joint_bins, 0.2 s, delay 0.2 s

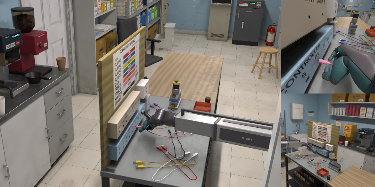R joints 15 85 188 -36 -47 104, 825 -279 53, 60 2 -80, 0 -100 -3, 3, tips 17 31 104, 18 64 105, 7 35 84, -8 30 74, -18 32 68. Torso joints 628. Base. Camera 385 1384 1028, 24 -89 -40, -96 -27 2

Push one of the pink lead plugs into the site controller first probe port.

128 129 127 128 127 128 17 128 129 128 128 128 128 128 128 128 128 128 128 128 128 128 128 128 128 128
